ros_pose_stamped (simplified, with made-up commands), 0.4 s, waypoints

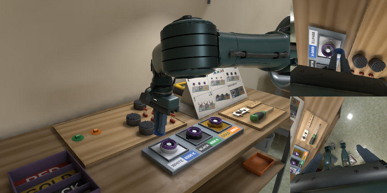R 399 -119 312, 0 0 -100, 0 -100 0, 110. L 157 524 81, 1 1 -100, 71 70 1, 12. Base. Camera -494 521 447, 93 7 -37, 8 -100 1
right_pose: {position: {x: 0.3989, y: -0.1193, z: 0.3124}, orientation: {x: -1.000, y: 0.000, z: 0.000, w: 0.000}}
right_gripper: {position: 0.1100}
left_pose: {position: {x: 0.1566, y: 0.5238, z: 0.0815}, orientation: {x: 0.385, y: 0.923, z: 0.006, w: 0.001}}
left_gripper: {position: 0.0120}
base: {forward: 0.0000, left: 0.0000, turn_left: 0.000}

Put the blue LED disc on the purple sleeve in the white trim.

right_pose: {position: {x: 0.3990, y: -0.1193, z: 0.3117}, orientation: {x: -1.000, y: 0.000, z: 0.000, w: 0.000}}
left_pose: {position: {x: 0.1359, y: 0.4915, z: 0.0667}, orientation: {x: 0.385, y: 0.923, z: 0.002, w: 0.001}}
left_gripper: {position: 0.0082}
